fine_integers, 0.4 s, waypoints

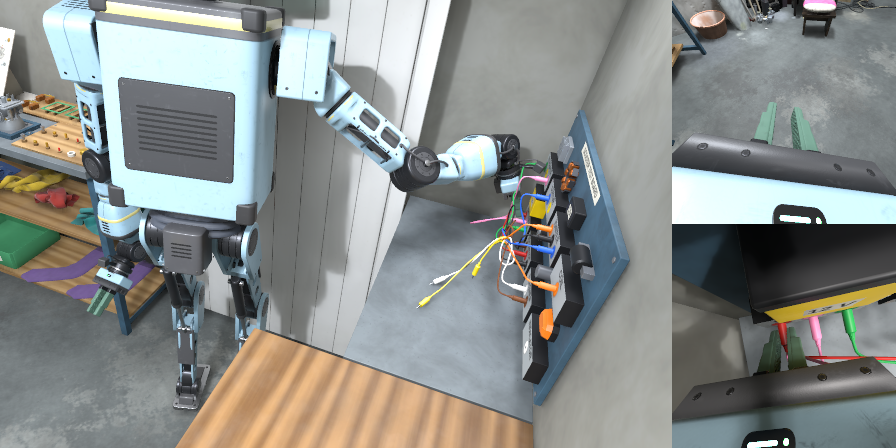R 141 -872 903, -12 -49 -86, -98 22 1, 10. L -120 328 503, -80 25 -55, 42 89 -20, 22. Base. Camera -1048 -377 1598, 82 2 -58, 10 -99 11
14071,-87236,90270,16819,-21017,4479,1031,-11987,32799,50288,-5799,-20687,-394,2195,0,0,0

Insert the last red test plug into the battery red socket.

14061,-87430,89943,16722,-20918,4692,31,-11983,32594,50419,-5777,-20688,-436,2195,-12,-83,-11
